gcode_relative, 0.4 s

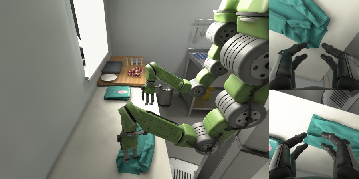R 421 -124 146, 8 -2 -100, -56 83 -6, 39, tips 18 -28 147, 18 27 147, -18 27 147, -18 -27 147. L 409 274 128, 7 -1 -100, -59 80 -5, 39, tips 19 28 147, 18 -27 147, -18 -28 147, -18 27 147. Base. Camera 258 610 711, 28 -80 -53, -94 -34 1

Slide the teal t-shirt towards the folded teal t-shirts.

T1 G91 G1 X-18.1 Y-0.1 Z3.6 A0.8 B2.5 C-10.1 S38.7
T2 G91 G1 X24.2 Y28.2 Z2.0 A0.4 B2.6 C-14.1 S39.2
